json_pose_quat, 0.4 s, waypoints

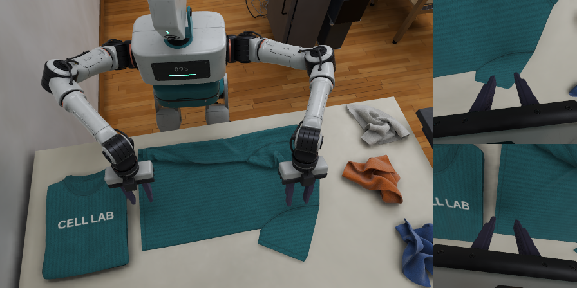R 581 -141 929, 20 2 -98, -10 100 0, 45. L 618 353 930, 33 4 -94, -10 99 0, 45. Base. Camera 887 98 1871, -46 1 -89, 6 100 -2
{"right": {"position": [0.581, -0.141, 0.929], "rotation": [0.101, -0.049, 0.994, 0.003], "gripper": 0.045}, "left": {"position": [0.618, 0.353, 0.930], "rotation": [0.170, -0.052, 0.984, 0.009], "gripper": 0.045}, "base": [0.000, 0.000, 0.000]}

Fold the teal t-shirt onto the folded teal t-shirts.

{"right": {"position": [0.630, -0.136, 0.936], "rotation": [0.240, -0.048, 0.970, 0.013]}, "left": {"position": [0.668, 0.357, 0.934], "rotation": [0.298, -0.051, 0.953, 0.015]}, "base": [0.001, 0.000, 0.000]}
